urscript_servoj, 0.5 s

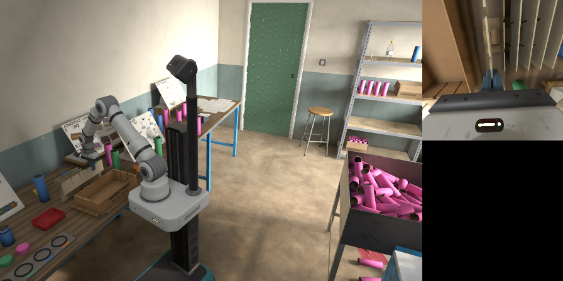R joints 89 43 96 0 41 -101, 71 -575 126, 0 0 -100, 21 -98 0, 2. Torso joints 590. Base. Camera 837 917 1057, -73 -53 -43, -59 81 1
servoj([1.5495, 0.7582, 1.6694, -0.0047, 0.7088, -1.7625])
rq_move(250)
set_torso([0.590])
set_base([0.000, 0.000, 0.0000])

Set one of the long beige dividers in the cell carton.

servoj([1.5921, 0.5526, 1.8787, 0.0229, 0.7165, -1.8267])
rq_move(254)
set_base([0.000, 0.000, -0.0001])
